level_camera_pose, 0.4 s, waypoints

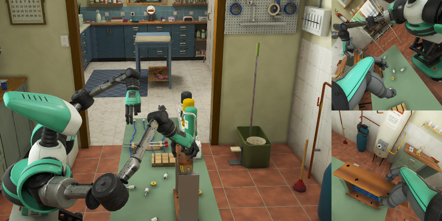R 67 688 1257, -2 98 21, 100 1 4, 48, tips 16 14 124, 24 78 125, 7 78 125, -10 42 56, -22 42 51. L -180 666 1588, 0 100 0, -4 0 100, 70, tips 15 -4 125, 24 -89 125, 7 -89 125, -10 -40 66, -22 -39 60. Base. Camera 984, 0 37 93, 100 1 0
R517672564498598521600501504048t500500500i500500500m500500500r500500500l500500500 L455666647500600500496500600070t500500500i500500500m500500500r500500500l500500500 B500500500

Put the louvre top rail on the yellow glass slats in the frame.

R517673564500597525600499504034t502526494i499486497m499487496r500499501 L455666647500600500496500600071t500501500m500499500
